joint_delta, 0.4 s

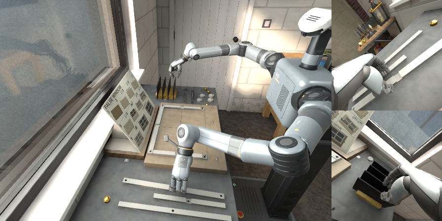R joints 48 82 -48 92 75 -53 26, 661 -436 129, 1 1 -100, 100 -1 1, 19, tips 17 29 124, 25 64 125, 6 64 124, -13 40 67. L joints 62 70 -81 102 55 -95 136, 579 374 8, 1 2 -100, -10 -100 -2, 33, tips 17 -22 124, 26 -71 125, 6 -71 125, -15 -71 121. Torso joints 668. Base. Camera 557 859 718, 11 -81 -57, -99 -13 -1

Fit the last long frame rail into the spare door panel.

R500499500500500500500499t500500500i500499499m500500500r500500500 L487489494487488513505501t500500500i500501500m500500500r500500500 B500500500
